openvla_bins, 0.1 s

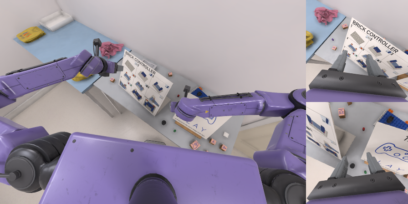R 135 24 613, 3 -2 100, 100 5 -3, 57. L -202 -188 579, 17 -25 95, 97 23 -11, 58. Base. Head 8 64. Camera 768, 0 -44 -90

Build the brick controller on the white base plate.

122 141 138 136 123 120 156 128 128 128 128 128 128 158 128 128 128 128 128
